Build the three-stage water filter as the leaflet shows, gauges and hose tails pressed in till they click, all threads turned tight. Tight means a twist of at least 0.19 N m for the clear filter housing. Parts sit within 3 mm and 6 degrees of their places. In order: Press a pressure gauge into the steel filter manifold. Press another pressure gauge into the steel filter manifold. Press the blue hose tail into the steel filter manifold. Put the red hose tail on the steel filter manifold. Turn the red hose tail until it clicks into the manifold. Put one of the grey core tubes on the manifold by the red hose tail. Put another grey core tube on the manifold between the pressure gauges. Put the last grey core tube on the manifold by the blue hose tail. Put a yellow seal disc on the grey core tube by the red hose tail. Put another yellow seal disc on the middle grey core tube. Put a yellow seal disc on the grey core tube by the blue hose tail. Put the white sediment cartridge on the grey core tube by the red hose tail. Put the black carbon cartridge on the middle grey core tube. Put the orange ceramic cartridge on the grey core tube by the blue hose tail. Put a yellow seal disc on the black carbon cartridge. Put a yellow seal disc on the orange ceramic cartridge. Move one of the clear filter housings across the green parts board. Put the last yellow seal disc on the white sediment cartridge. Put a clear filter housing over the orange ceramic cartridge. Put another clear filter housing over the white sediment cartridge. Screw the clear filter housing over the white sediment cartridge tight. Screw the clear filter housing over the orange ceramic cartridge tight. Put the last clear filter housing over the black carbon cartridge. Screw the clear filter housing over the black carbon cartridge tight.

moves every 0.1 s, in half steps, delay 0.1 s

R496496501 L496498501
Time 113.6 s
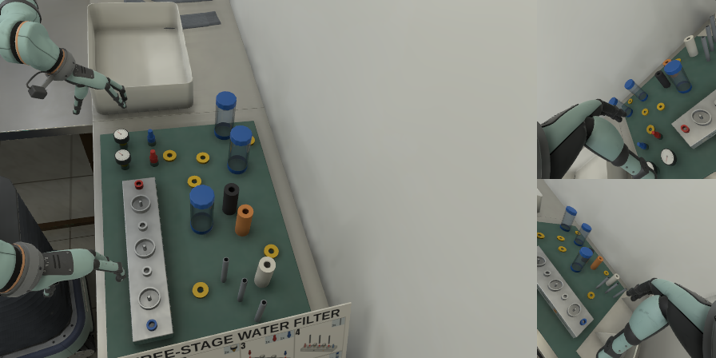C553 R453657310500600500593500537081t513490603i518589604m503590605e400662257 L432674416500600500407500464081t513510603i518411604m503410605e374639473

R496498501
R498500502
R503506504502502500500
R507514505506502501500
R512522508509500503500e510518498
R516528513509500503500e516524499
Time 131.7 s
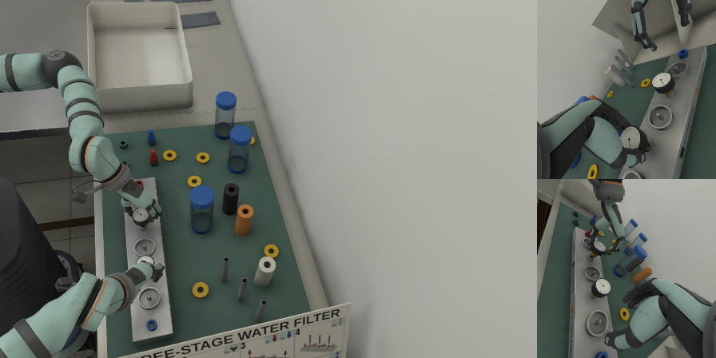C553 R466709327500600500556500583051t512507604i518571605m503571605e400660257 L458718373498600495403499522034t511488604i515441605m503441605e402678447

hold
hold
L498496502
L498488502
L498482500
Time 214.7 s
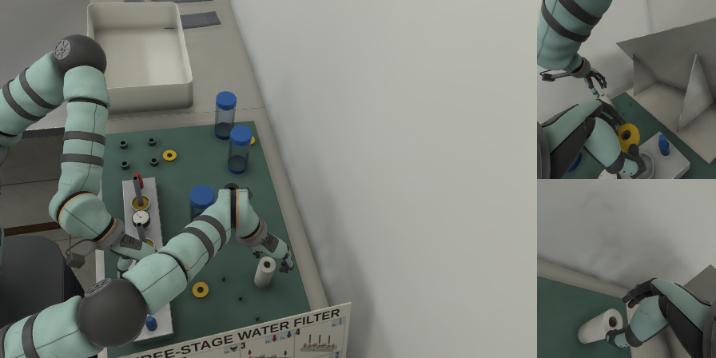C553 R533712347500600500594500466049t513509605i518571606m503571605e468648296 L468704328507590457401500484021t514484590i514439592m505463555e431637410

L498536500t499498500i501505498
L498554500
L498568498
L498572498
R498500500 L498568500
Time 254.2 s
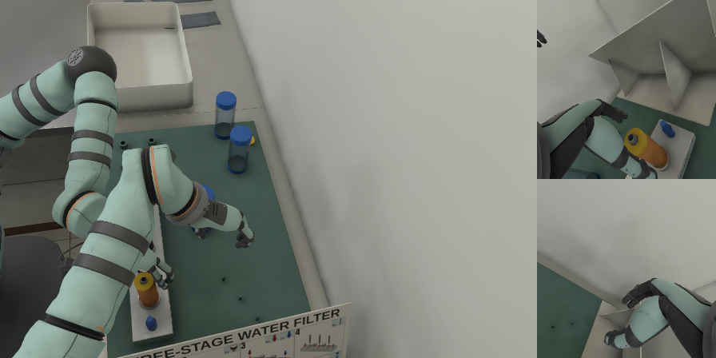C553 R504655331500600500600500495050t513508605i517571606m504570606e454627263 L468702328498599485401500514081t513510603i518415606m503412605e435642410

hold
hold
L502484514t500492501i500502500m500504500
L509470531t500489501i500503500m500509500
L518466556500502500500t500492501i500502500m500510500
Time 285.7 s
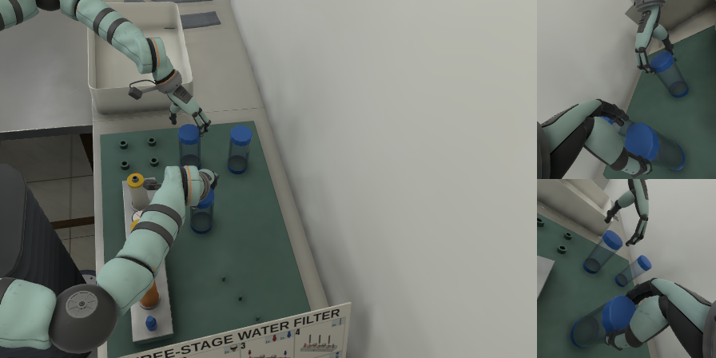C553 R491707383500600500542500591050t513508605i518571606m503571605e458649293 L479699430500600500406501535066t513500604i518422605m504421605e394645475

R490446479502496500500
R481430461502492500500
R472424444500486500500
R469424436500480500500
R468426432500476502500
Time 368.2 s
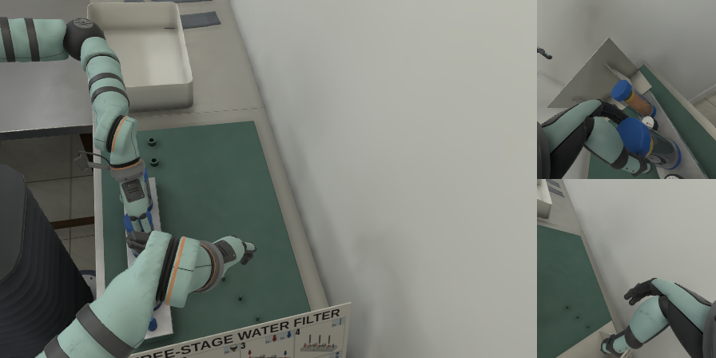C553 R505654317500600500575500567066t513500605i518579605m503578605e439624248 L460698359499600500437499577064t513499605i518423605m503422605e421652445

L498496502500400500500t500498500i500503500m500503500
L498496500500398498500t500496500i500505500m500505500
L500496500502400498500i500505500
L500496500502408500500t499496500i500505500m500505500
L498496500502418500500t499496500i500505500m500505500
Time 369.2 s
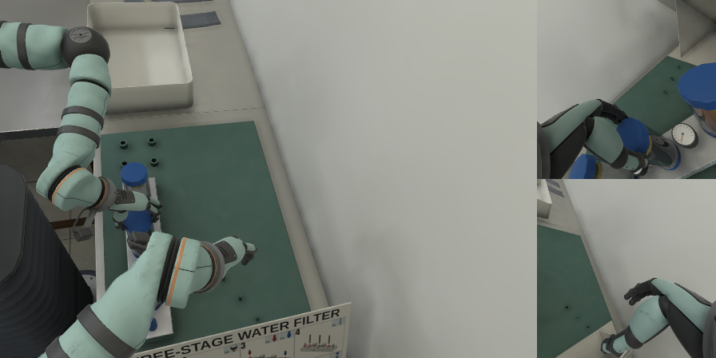C553 R505654317500600500575500567066t513500605i518579605m503578605e439624248 L460698358500600500409500459054t513493605i518428605m504426605e429641422

L496498503500572500500t500487499i499511499m500506499
L496498503500588502500t499487499i499511499m500507499
L496500503500596500500
L496498503500600500500
L496498503498602500500m500505500
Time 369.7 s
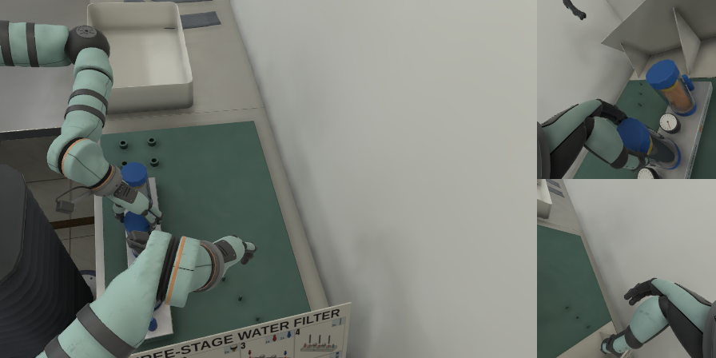C553 R505654317500600500575500567066t513500605i518579605m503578605e439624248 L460698358499600500403499526051t514493605i517430605m503429605e424652438

L498500502498602500500
L498500502498602500500
L500498502498600500500
L500498502498600500500
L500498500498600500500t498486499i500509500
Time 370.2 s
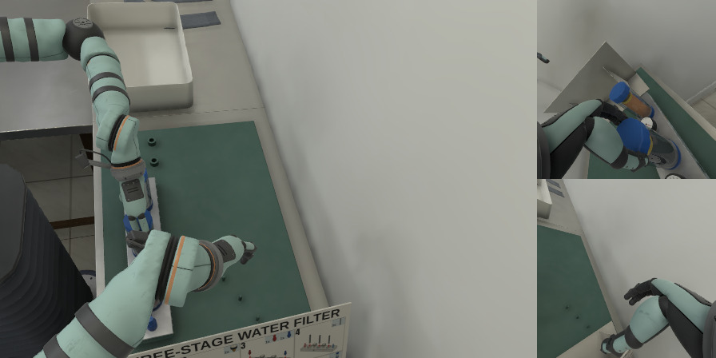C553 R505654317500600500575500566066t513500605i518579605m503578605e439624248 L460698359500600501465499594051t514493605i517430605m503429605e420654445

L502498500498602502500
L502498500498602502500
L500498498498600500500t496486498m501504499
L500498498500592500500
L499498496500582500500t496489499i500507499m500503499
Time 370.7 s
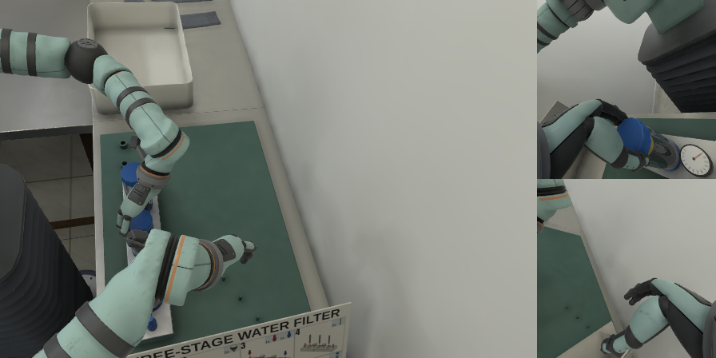C553 R505654317500600500575500567066t513500605i518579605m503578605e439624248 L460698359500600500556500583051t515493605i518430606m503429606e426655429

L499498496500560500500t499496500i500502500m500501500
L499498496500538500500t500501500i500499500m499500500
L499498496500520498500i499499500m499499500
Lt498502500i499498500m499498500
L496496499500502500500t499502500i499498500m500497500
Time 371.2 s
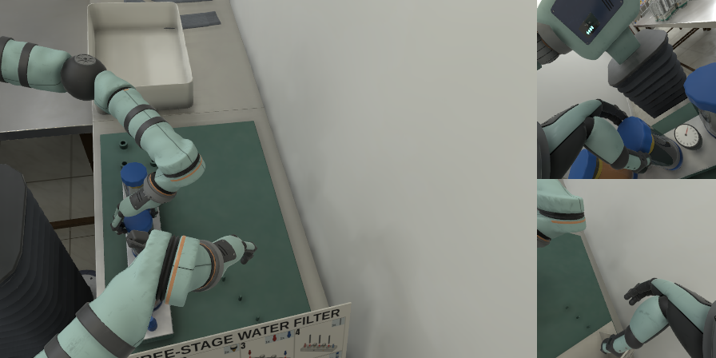C553 R505654317500600500575500567066t513500605i518579605m503578605e439624248 L460698359500600500588500547054t516495604i519428605m503429605e429652415

Lt498505500i500494500m500494500
L496496503t498505500
Lt498503500i500496500
L496498503500498500500t498500500
L496498503500486500500t499499500
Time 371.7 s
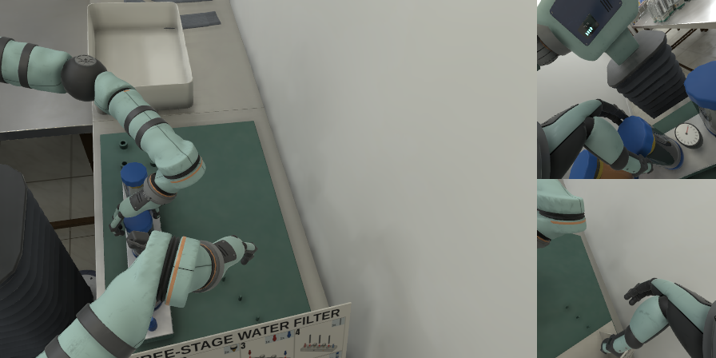C553 R505654317500600500575500567066t513500605i518579605m503578605e439624248 L460698358500600500589500546065t514500604i518422605m503423605e429652415

L496496501500472500500
L496496503500450500500
L496498503500426500500
L496498503500410500500
L498498502500402498500
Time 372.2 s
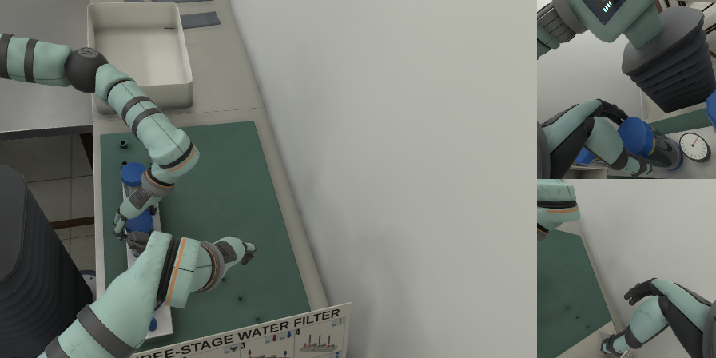C553 R505654317500600500575500567066t513500605i518579605m503578605e439624248 L460698358500600501565499576065t513500604i518422605m503422605e427655425

L498498502500398498500
L496496503498398500500
L496496501498398498500
L498498500500398498500
L498498500498398500500e499482508
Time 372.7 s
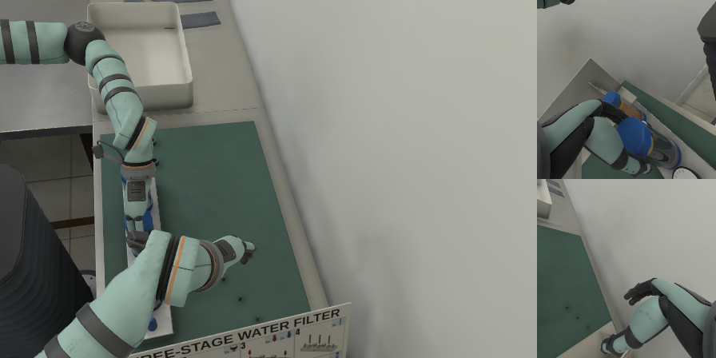C553 R505654317500600500575500567066t513500605i518579605m503578605e439624248 L460698359500600501475499597065t513500604i518422605m503422605e421653445

L498496500498398500500
L498496500500398498500
L498496500500396498500t500497500i500502500m500503500
L498496502500396498500t500494500i500504500m500505500
L500496502502398498500i500504500
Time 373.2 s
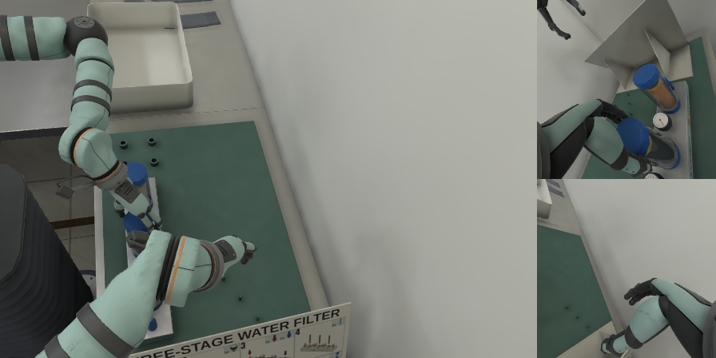C553 R505654317500600500575500567066t513500605i518579605m503578605e439624248 L460698359499600499403499525063t513498604i518423605m503424605e425647437

L500496500502406500500t500495500i500504500m500505500
L498496500502418500500t500495500i500504500m500505500
L496496503502438500500t500495500i500504500m501500500
L496496503502460500500t500500501i500501500
L496496503502480500500t500495500i500503500m500502500
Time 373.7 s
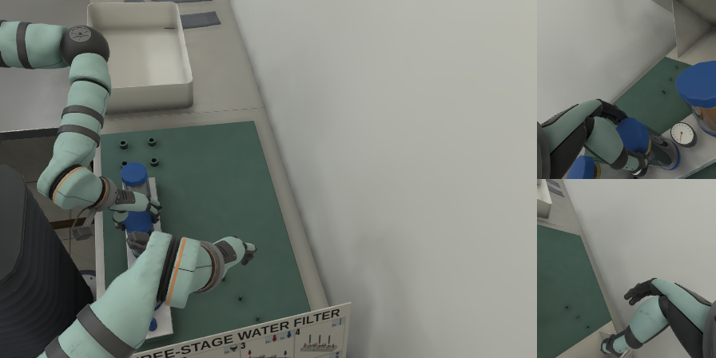C553 R505655317500600500575500566066t513500605i518579605m503578605e439624248 L460698358500600499412500453054t513493604i518428605m504427605e430638419

Lt501490500i500506500m500505500
Lt501485498i499509499m499507499
L496496503t501486499i499509500m500506499
L496496503500504500500t501483498i499511499m500507499
L496496503500518500500t501477496i499515498m500509498
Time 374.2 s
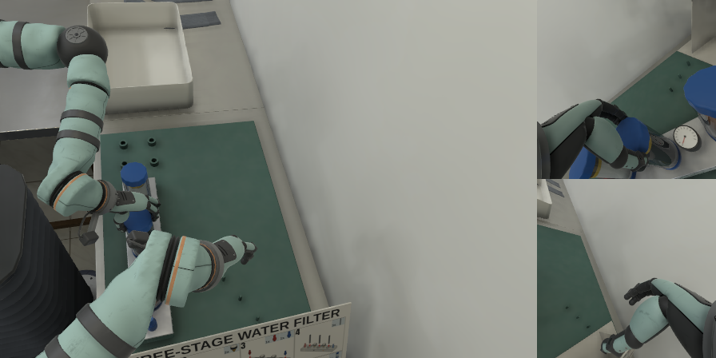C553 R505654317500600500575500567066t513500605i518579605m503578605e439624248 L460698358500600500414500448051t513492605i518428605m503427605e430637418

L496496503500538500500t501476495i499516498m500510498
L496498503500564500500t501474495i499517498m500511498
L496498503498584500500
L496498503498592500500
L498498502500592500500
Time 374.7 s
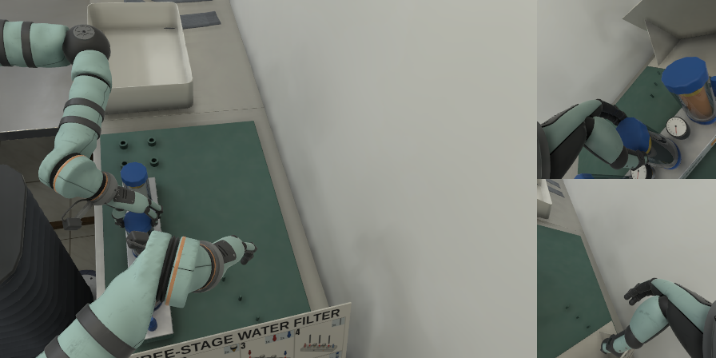C553 R505654317500600500575500567066t513500605i518579605m503578605e439624248 L460698358499600500400499501050t514491605i517429605m502428605e426648435

L498498502500592500500
L498498502498592500500
L500498502498584500500t499474495
L500498500498570500500
L500498500498556500500
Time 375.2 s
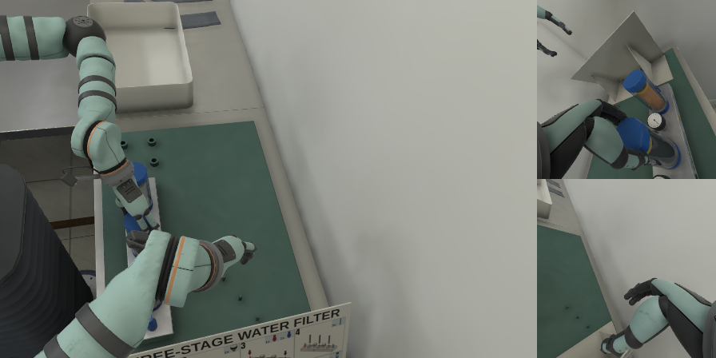C553 R505654317500600500575500567066t513500605i518579605m503578605e439624248 L460698359500600500429499570050t515492605i517430605m502429605e421651445

L500498500498546500500
L500498500500542500500t498473495m502509499
L500498500500540500500
L500498498500540502500
L500498498500542502500
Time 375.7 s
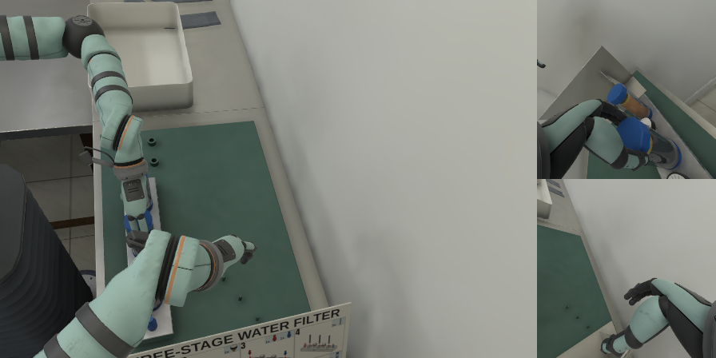C553 R505654317500600500575500567066t513500605i518579605m503578605e439624248 L460698359500600500467500594050t514492605i518430605m503429605e420652446

L500498498498542500500
L500498498498540500500
L500498498500540500500
L500496498500542500500t497473495
L500496498500542502500
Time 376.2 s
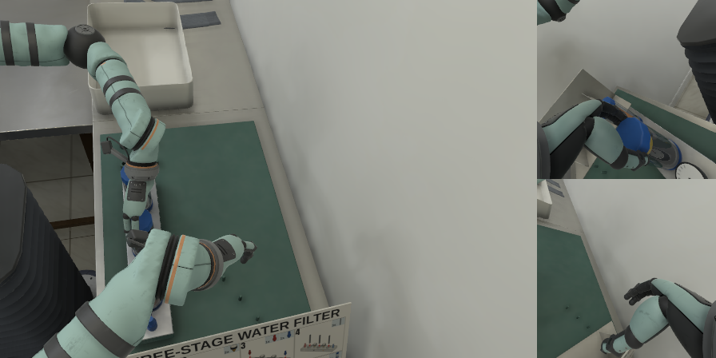C553 R505654317500600500575500567066t513500605i518579605m503578605e439624248 L460698359500600500505500600050t514492605i518430605m504429605e422655441

L499498496500540502500
L499496496500540500500
L500496498500542500500
L497496496500542500500t493473494i500515498
L497496496500542500500
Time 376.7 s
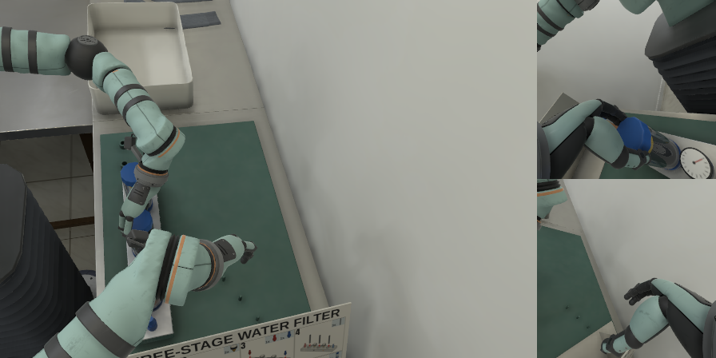C553 R505654317500600500575500567066t513500605i518579605m503578605e439624248 L460698359500600500542500591050t517492605i517430605m503430605e425656433

L498496498500544500500
L498496498500542500500t490473494m501507498
L497496496500532500500
L496498501500496500500t484474494i502516498
Lt481474494
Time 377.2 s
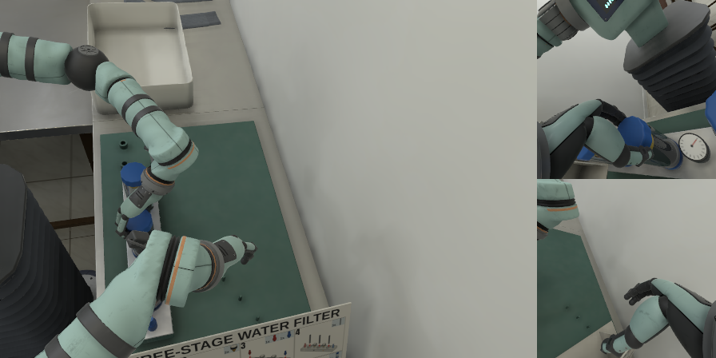C553 R505654317500600500575500567066t513500605i518579605m503578605e439624248 L461699359500600500570500572049t523491604i516429605m503431605e427654424

hold
hold
L498496498
L498498500500500500500
hold
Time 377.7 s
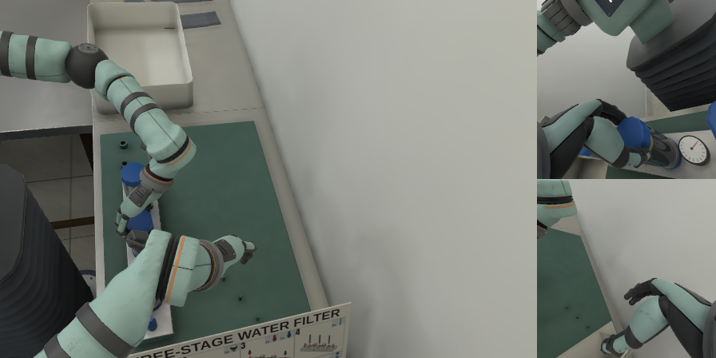C553 R505654317500600500575500567066t513500605i518579605m503578605e439624248 L460698359500600500564500577049t519491604i517429605m503430605e427655427

hold
hold
L498496498500494500500t490477495i501515498m501508499
L498496498500482500500t493490499i501507500m501504500
L498496498500486500500t501500500i499500500m499500500
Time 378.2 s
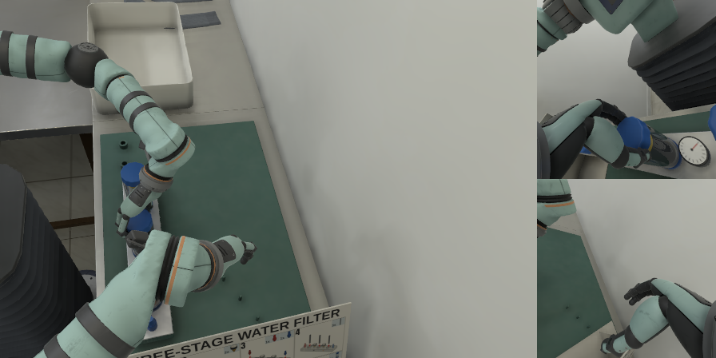C553 R505654317500600500575500567066t513500605i518579605m503578605e439624248 L460698359501600500560500580050t518491604i517429605m503429605e426655428

Lt501501500i499499500m499499500
Lt502501500i499498500m499498500
L498494498t500501500i500498500m500498500
L498478500t500503500i500496500m500496500
L492460503t496509500i500492500m500492500
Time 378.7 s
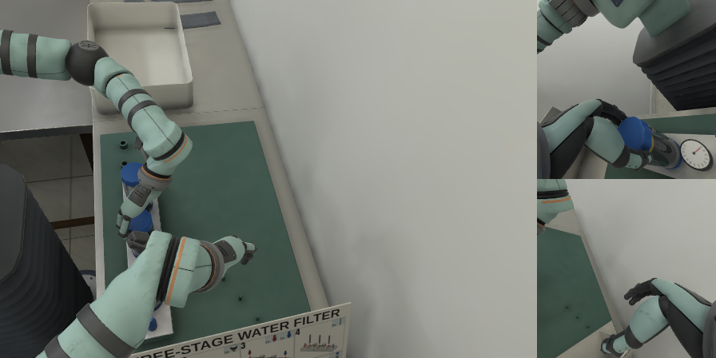C553 R505655317500600500575500566066t513500605i518579605m503578605e439624248 L461698359501600500555500584056t519495604i517427605m503427605e426654430

L469450511t495507500i501495500m500495500
L447446521t495504500
L436448527
L432452528t498499500
L441466524
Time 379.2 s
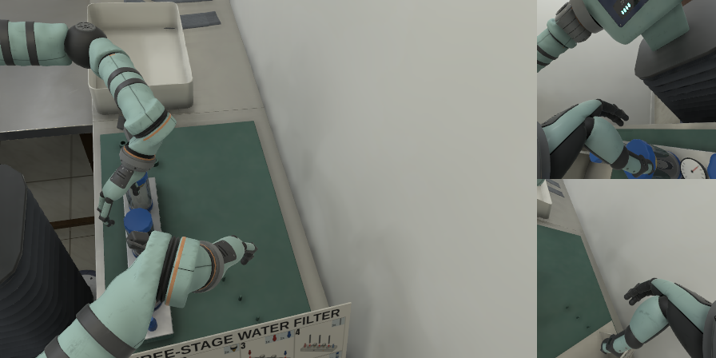C553 R505654317500600500575500567066t513500605i518579605m503578605e439624248 L451686362501600500555499584068t514501604i518421605m503421605e424649439

L454478518
L475488508
L490496504
L496498503500500502500
hold
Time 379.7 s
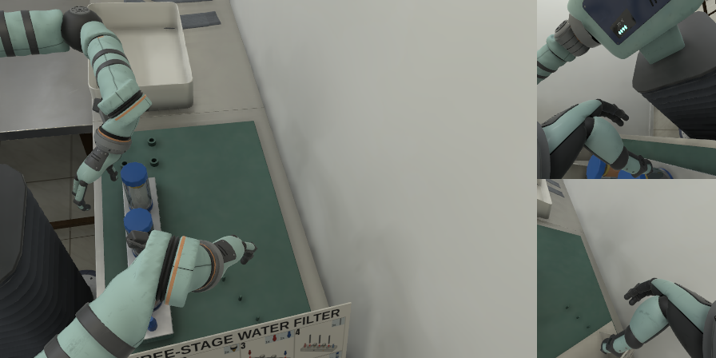C553 R505654317500600500575500567066t513500605i518579605m503578605e439624248 L442681366501600500555500584067t513501604i518421605m503421605e421647446

hold
hold
hold
hold
hold
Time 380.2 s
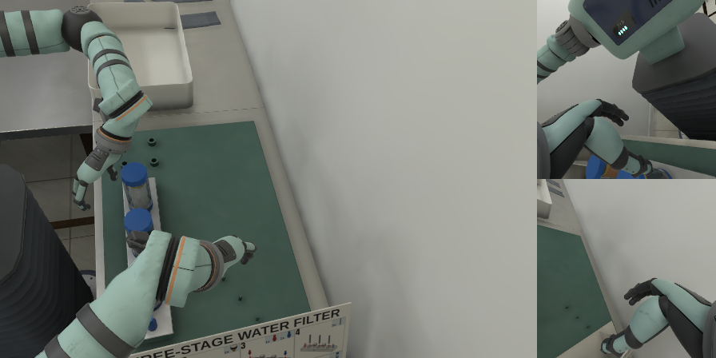C553 R505654317500600500575500567066t513500605i518579605m503578605e439624248 L442681366500600500555500584067t513501604i518421605m503421605e421647446

hold
hold
hold
hold
hold
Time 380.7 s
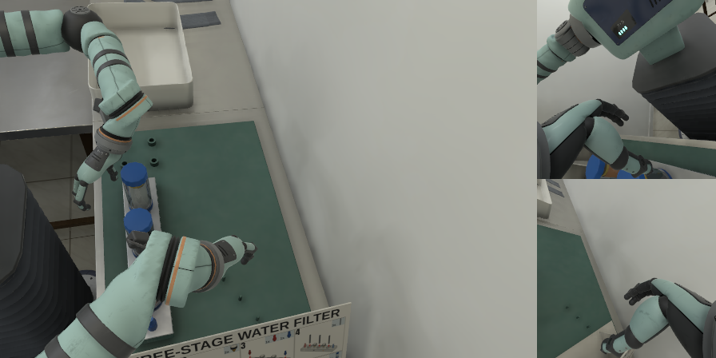C553 R505654317500600500575500567066t513500605i518579605m503578605e439624248 L442681366500600500555500584067t513501604i518421605m503421605e421647446

hold
hold
hold
hold
hold
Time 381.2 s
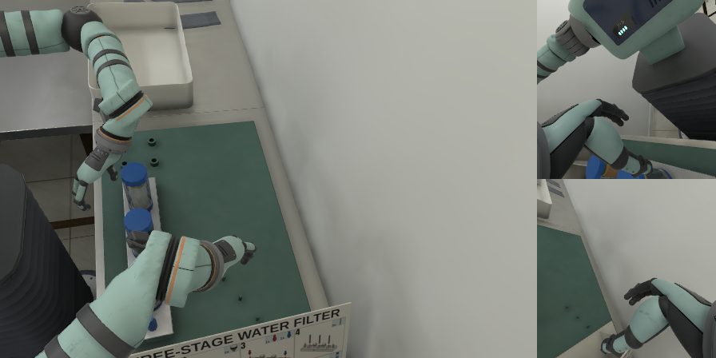C553 R505654317500600500575500567066t513500605i518579605m503578605e439624248 L442681366500600500555500584067t513501604i518421605m503421605e421647446

done
